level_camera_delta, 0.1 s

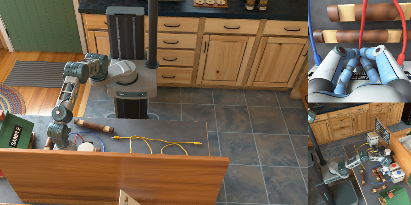R -408 1342 852, 0 100 5, 67 4 -74, 5, tips 0 -9 156, 12 0 158, 0 15 155, -16 0 155. Base. Camera 1401, 1 73 68, 100 -1 0

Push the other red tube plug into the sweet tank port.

R499498490497501501495t500528479i458500463m500464472r536500472 B500500500
